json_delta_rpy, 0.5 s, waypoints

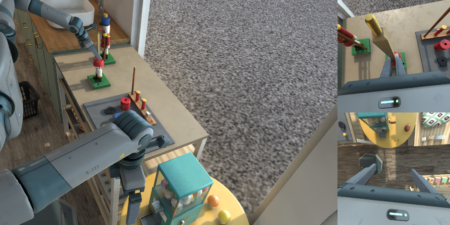R 408 -494 483, 0 0 -100, 0 -100 0, 128. L 510 633 200, 49 10 -86, 20 -98 0, 11. Base. Camera 284 -872 1168, 35 66 -67, 93 -33 16

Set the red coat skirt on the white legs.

{"right": {"position": {"x": 0.0, "y": -0.4, "z": -0.1}, "rotation": {"roll": 0.0, "pitch": -0.1, "yaw": 0.0}}, "left": {"position": {"x": -0.4, "y": 0.2, "z": -2.4}, "rotation": {"roll": 0.1, "pitch": 0.0, "yaw": 0.1}, "grip": 0.00}, "base": {"forward": 0.0, "left": -0.1, "turn_left": 0.0}}
